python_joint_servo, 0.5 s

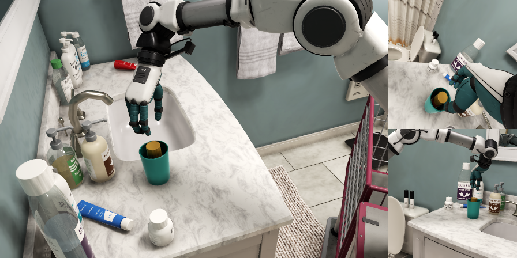R joints 97 41 -2 63 38 83 -106, 287 -763 178, 0 0 -100, 100 0 0, 45, tips 15 17 124, 24 77 125, 7 77 125, -10 40 66. Camera 793 -383 617, -71 -37 -60, -42 90 -6
arm.servo_j([1.696, 0.722, -0.033, 1.108, 0.663, 1.456, -1.849])
arm.gripper.move(0.045)
arm.move_thumb(0.015, 0.017, 0.124)
arm.move_index(0.024, 0.077, 0.125)
arm.move_middle(0.007, 0.077, 0.125)
arm.move_ring(-0.010, 0.040, 0.066)

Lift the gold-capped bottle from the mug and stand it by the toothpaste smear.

arm.servo_j([1.688, 0.742, -0.026, 1.180, 0.670, 1.376, -1.896])
